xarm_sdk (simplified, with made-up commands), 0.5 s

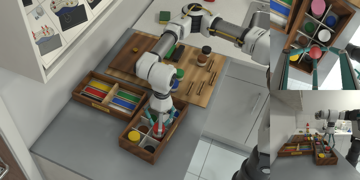R 416 -18 82, 0 0 -100, -96 27 0, 42, tips 0 -26 199, 24 14 199, -25 15 199. Base. Camera 301 682 1087, 20 -64 -74, -96 -29 0
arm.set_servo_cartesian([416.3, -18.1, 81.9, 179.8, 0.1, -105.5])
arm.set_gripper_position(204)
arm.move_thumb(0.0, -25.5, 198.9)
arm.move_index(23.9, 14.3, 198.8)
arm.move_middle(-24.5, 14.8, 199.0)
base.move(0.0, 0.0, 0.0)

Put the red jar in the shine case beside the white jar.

arm.set_servo_cartesian([416.0, -17.2, 56.9, 180.3, 0.1, -105.5])
arm.set_gripper_position(207)
arm.move_thumb(0.0, -26.8, 198.9)
arm.move_index(25.1, 15.0, 199.0)
arm.move_middle(-25.7, 15.5, 199.0)
base.move(0.1, -0.2, 0.0)
